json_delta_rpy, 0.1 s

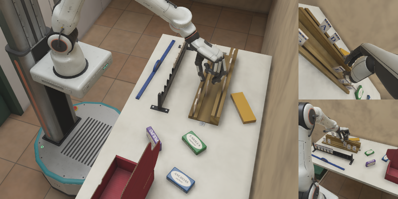R 700 167 106, 14 -31 -94, 97 22 8, 28, tips 21 42 176, 33 91 178, 9 91 178, -14 57 93, -31 56 85. Base. Camera 934 -836 1118, -31 58 -75, 89 45 -2

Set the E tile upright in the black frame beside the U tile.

{}
